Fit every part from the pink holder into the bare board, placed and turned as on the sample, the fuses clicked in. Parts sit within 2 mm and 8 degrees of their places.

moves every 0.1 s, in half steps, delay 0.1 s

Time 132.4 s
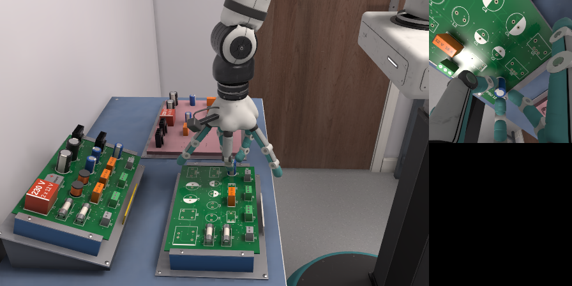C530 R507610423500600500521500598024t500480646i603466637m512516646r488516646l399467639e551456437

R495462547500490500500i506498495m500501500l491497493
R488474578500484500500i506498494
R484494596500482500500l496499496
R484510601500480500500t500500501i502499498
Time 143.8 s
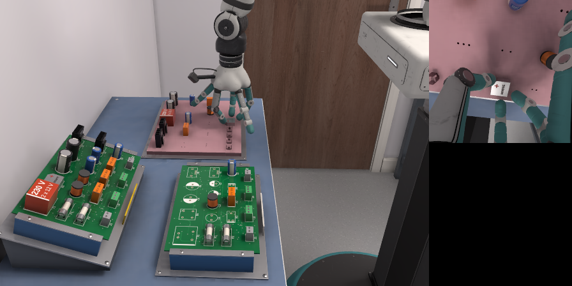C530 R509620493500600500574500567034t500475647i611464631m515520646r485520646l387463629e545464479

R502508499
R502502499
hold
Rt500503500m498498500r502498500
Rt500505500m497496500r503496500
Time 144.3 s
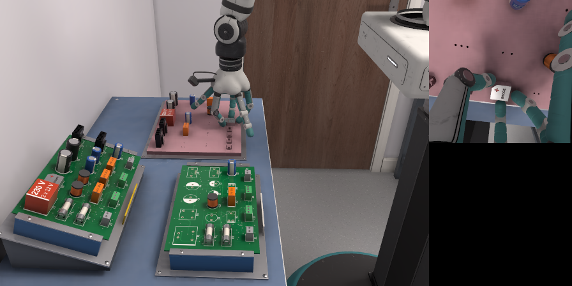C530 R509622493500600500574500567033t500475647i611464631m515520646r486520646l387463629e544465479

hold
Rt500505500m497496500r503496500
Rt500501500m500499500r500499500
Rt500505497i501500499m497496498r503496498
Rt500511494i498501502m494492495r505492495l504501503
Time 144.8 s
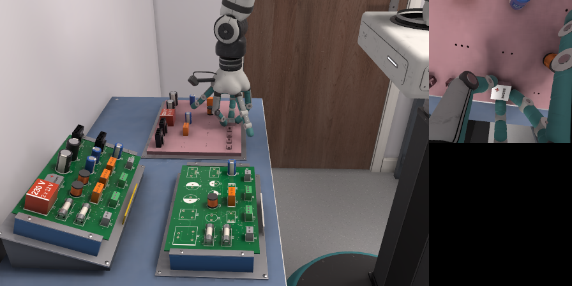C530 R509622493500600500574500567026t500479647i611464631m513517647r488517647l387463629e544464479

Rt500514492i494502505m492490493r507489493l507503506
Ri493502506l506502505
Rt500513493i493502506r508490494l506502505
Ri494502505l506502505
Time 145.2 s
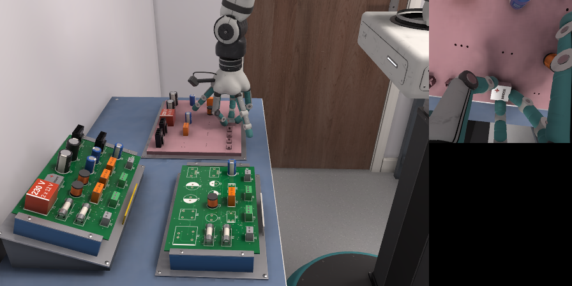C530 R509622493500600500574500567024t500480646i606465635m512516646r488516646l393465634e544465479

Rl506502504
Rl506502504
R502488499l506502504
R502468499500498500500l507502504
